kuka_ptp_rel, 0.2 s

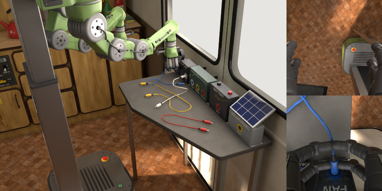R joints -26 39 18 42 137 125 82, 595 54 35, -2 0 -100, 17 98 0, 0, tips 18 -7 131, 18 4 131, -18 11 128, -18 -12 129. L joints 24 -32 85 59 58 -145 124, 415 346 73, 0 0 -100, 0 -100 0, 126, tips 18 74 147, 18 -74 147, -18 -74 147, -18 74 147. Torso joints 638. Base. Camera -199 -1297 802, 35 78 -51, 90 -44 -6

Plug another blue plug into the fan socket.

R: PTP_REL {A1 0.04, A2 0.47, A3 -0.35, A4 -0.33, A5 0.20, A6 -0.33, A7 0.16}
R: GRIP(0.2)
